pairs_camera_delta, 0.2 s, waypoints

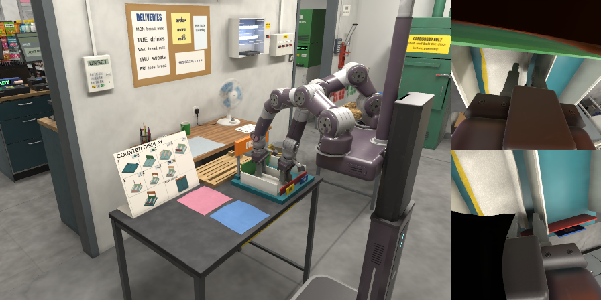R 301 144 1677, -3 77 64, 68 -45 58, 28. L 194 110 1757, 14 84 52, 64 -48 60, 28. Base. Camera 832, -1 -93 -37

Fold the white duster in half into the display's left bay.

R: position x=+0 y=+5 z=+3 grip=-3 | L: position x=+0 y=+5 z=+3 grip=-3 | base forward=+0 left=+0 turn_left=+0.0
